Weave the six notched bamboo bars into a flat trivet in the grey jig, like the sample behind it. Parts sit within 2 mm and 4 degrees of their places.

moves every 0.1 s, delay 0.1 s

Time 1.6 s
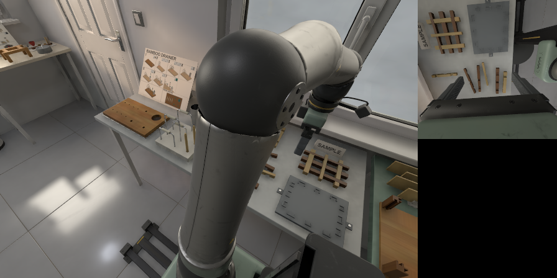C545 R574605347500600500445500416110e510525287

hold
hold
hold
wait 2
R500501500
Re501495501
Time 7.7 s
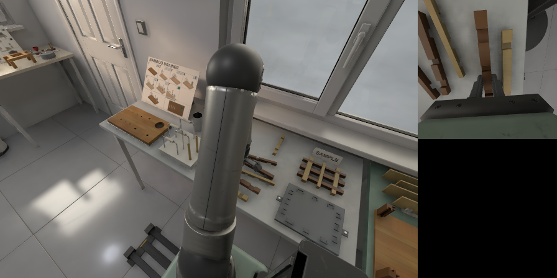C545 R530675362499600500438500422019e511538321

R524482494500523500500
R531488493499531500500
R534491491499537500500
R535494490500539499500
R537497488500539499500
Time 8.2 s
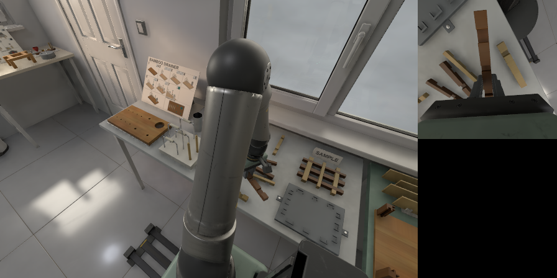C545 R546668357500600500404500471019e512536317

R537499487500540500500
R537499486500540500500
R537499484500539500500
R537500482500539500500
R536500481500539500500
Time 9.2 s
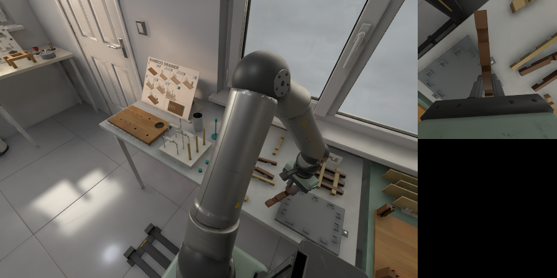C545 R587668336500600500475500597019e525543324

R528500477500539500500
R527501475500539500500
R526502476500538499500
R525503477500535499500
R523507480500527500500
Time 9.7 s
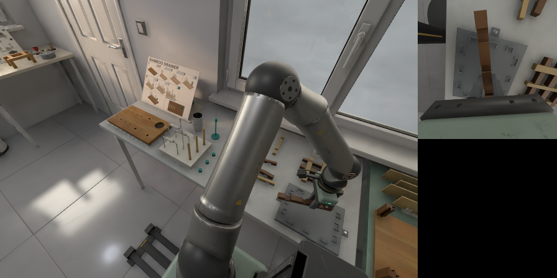C545 R600668324500600500539500592019e532549328

R522512483500519500500
R515519490500510500500
R508522495500503500500
R503517498500501499500
R501510500
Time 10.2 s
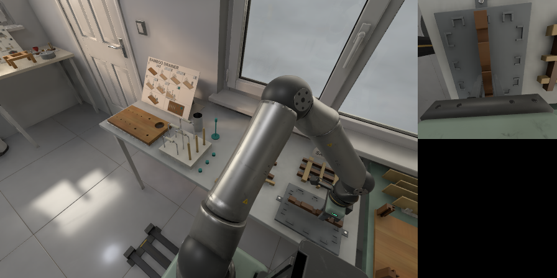C545 R607678319500600500556500583019e542557331

R500505500
R500502500
hold
hold
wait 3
R500501501500500501500
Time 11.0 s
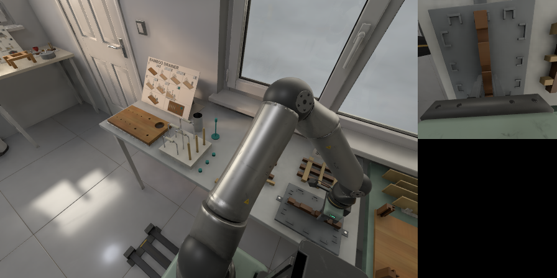C545 R607679319500600500556500583019e542558331

R499502501
R499503501
R499504500
R500505500
R500505500
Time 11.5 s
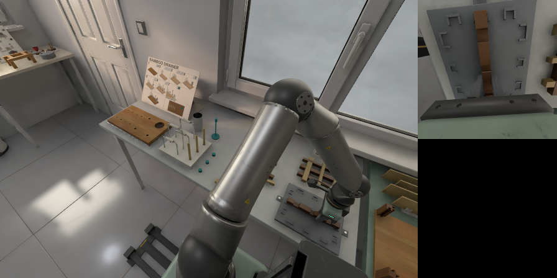C545 R607681319500600500556500583019e543559331

R500503500
hold
hold
R500502500500500500512
hold
hold
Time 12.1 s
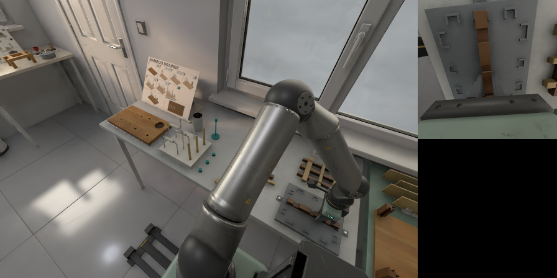C545 R607682319500600500556500583031e544559331

hold
hold
hold
R500493500
R500485502
R499476511500497500500
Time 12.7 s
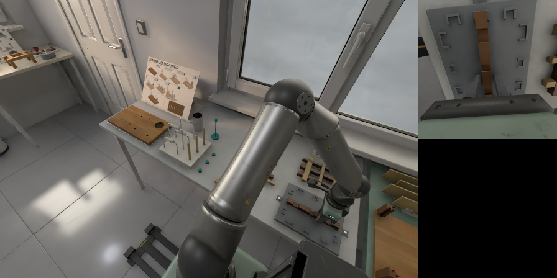C545 R607677320500600500555500583031e542557331

R498471523500494500505
R497477540500487500500
R496488553500480500500
R496496560500475500500
R496499561500471500500
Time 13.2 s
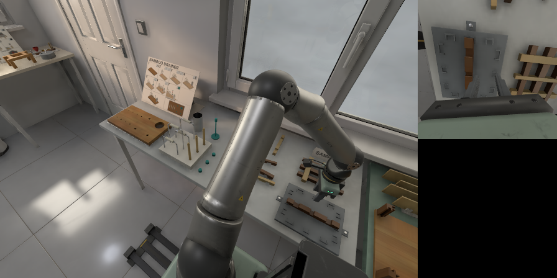C545 R605669346500600500523500597036e533556335

R496500561500470500500
R496500561500470500500
R495500561500470500500
R495500561501470500500
R496500560501470500500
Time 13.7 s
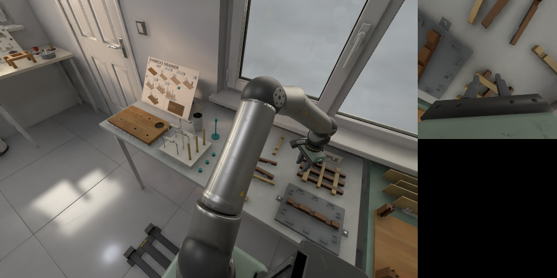C545 R603668377500600500471500596036e532564343

R496501560501470500500
R496501561501470500500
R496500561500470500500
R496502559500474500500
R496506555501479500500
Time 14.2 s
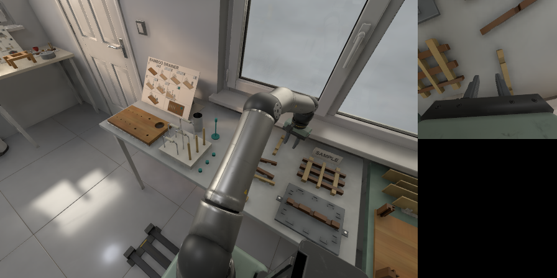C545 R600669410499600499425500566036e538582351

R497512541501486500500
R498517526501493500500
R500514512
R501509504
R500504501
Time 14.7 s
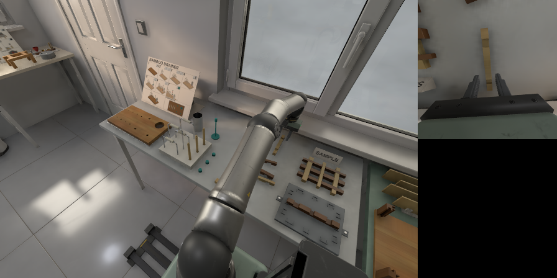C545 R599675423499600500416500555036e543599354

hold
hold
hold
hold
R500506500500500499500
R499511501
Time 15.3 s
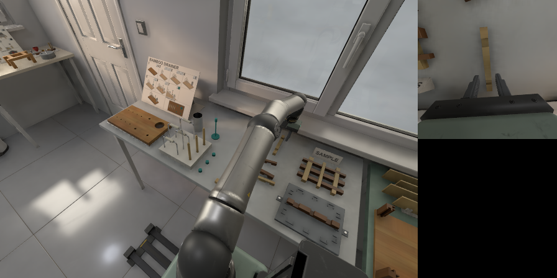C545 R599677423500600500416500555036e543599355

R498515501
R499515500
R500511500
R501507501
hold
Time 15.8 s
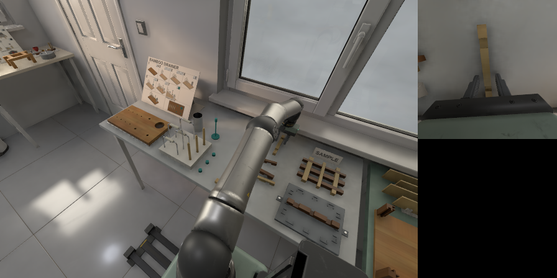C545 R599683423500600500416500555036e543602355

hold
R500500499500499500464
hold
hold
hold
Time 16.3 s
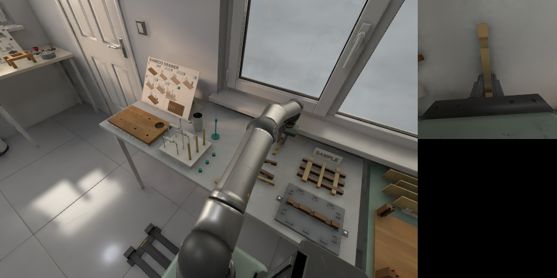C545 R599684423500600500416500554015e543602355

hold
hold
R500493500
R500484499
R501473492
R503466481e489461496
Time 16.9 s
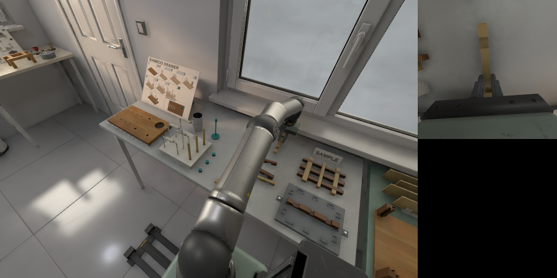C545 R599677421500600500416500554015e542597354

R507470463e487450490
R509481449
R511491441
R511496439
R511499439499501500500
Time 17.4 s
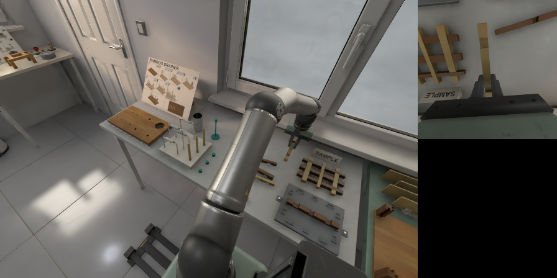C545 R604668394500600501416500554015e537572346

R511499439
R511499440
R511500439
R511500439
R511500440
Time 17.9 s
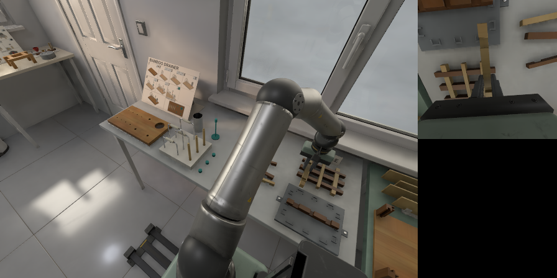C545 R610668361500600500416500555015e541558332

R511500440
R511500439
R511500440
R510503443
R508511457
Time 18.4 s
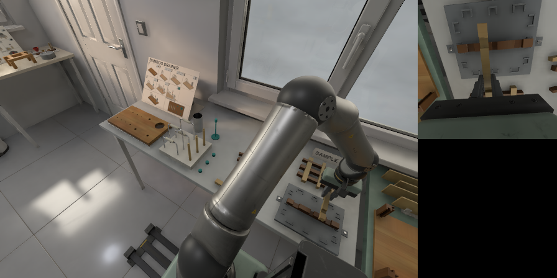C545 R616669328500600500416500555015e548551318

R505518474
R502517488
R500512496
R500506500
hold
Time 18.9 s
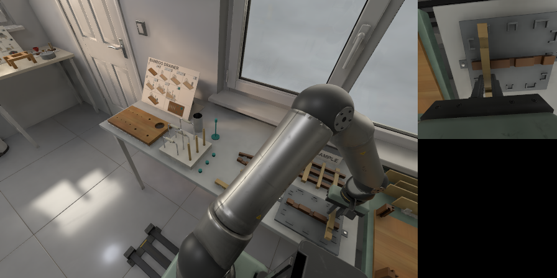C545 R617676321500600500416500555015e553554317

R500501500
hold
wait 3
R500501500
R499503500500500501500
R499506500
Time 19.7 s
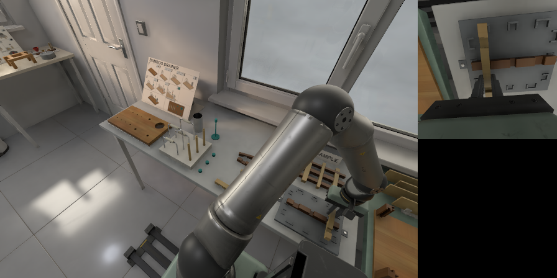C545 R617677321500600500416500555015e553555317

R500508500
R500509500
R500508500
R500507500
R500506500
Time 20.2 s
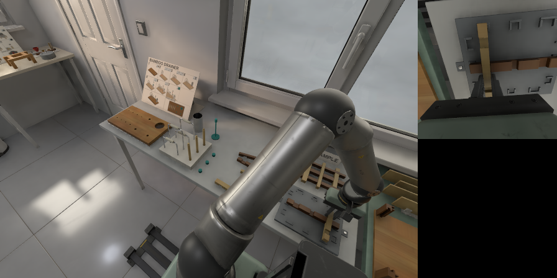C545 R617681320499600500416500555015e555557318

hold
R500502500
hold
hold
R500502500500500500512
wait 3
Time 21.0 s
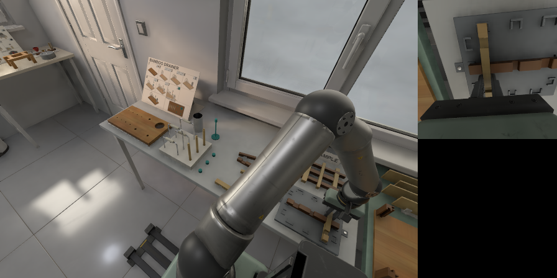C545 R617682321500600500416500555027e555557318

hold
hold
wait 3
R500494500
R499487501500501500500
R494477505500503500500
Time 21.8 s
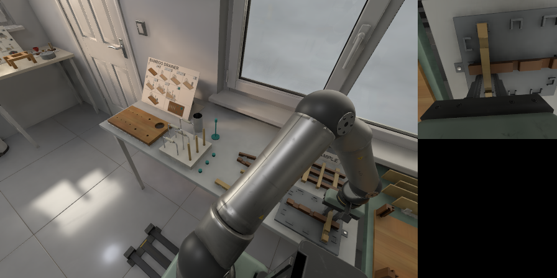C545 R617680321500600500417500555027e554556317

R487471512500506500509
R476476523500514500500
R467486533500522500500
R463494538500530500500
R462498538500536500500
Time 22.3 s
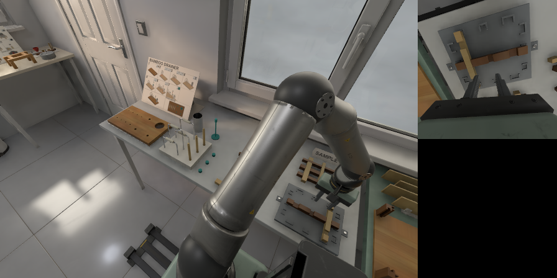C545 R605669332500600500435500576036e538549323

R462500538500539501500
R461500538500540501500e462505526
R461500538500540500500
R461501538500539500500
R462501537500538500500
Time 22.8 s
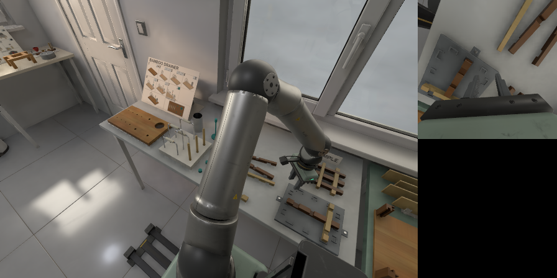C545 R584669353500600500503500600036e516550336

R463501538500537500500
R463504537500532500500
R467507533500525500500
R476512523500515501500
R487516513500506501500
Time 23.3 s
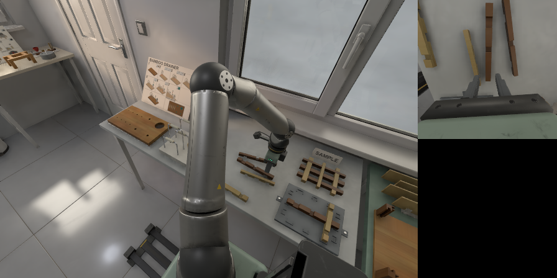C545 R564672373500600499559501581036e499557345

R495513506501502500500
R498508502
hold
R501502500
hold
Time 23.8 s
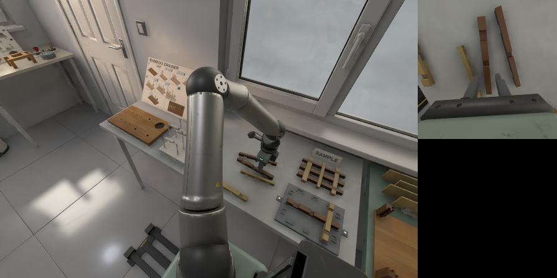C545 R562676375500600500561500580036e499559346

R500500500
hold
hold
R499505500
R498511500499500500500
R498514500
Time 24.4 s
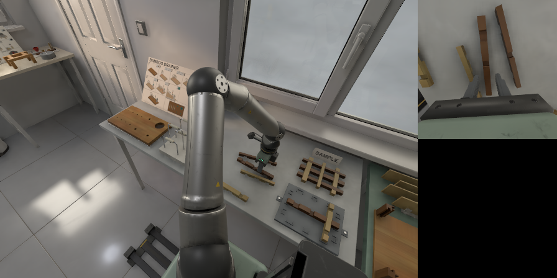C545 R562679375500600500560500580036e500560348

R499514500
R500511500
R500508500
R500504500
hold
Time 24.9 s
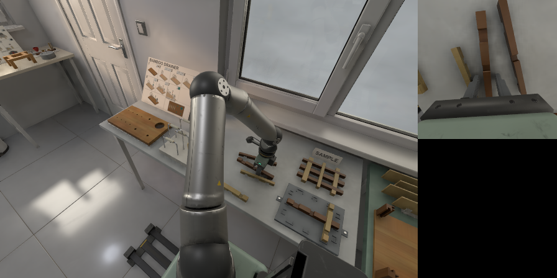C545 R561684375500600499560501580036e501563350

hold
R500500500500500500464
hold
hold
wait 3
R500493500
